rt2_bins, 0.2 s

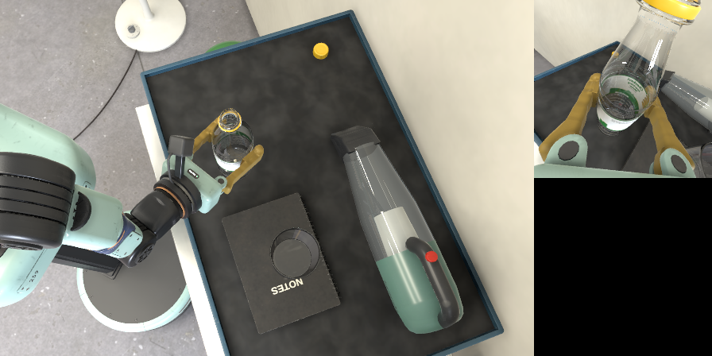R 305 281 1112, 20 91 -36, 97 -22 -3, 59. Camera 449 81 1750, -11 25 -96, 90 43 1

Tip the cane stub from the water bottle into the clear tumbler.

0 133 129 128 135 146 112 130
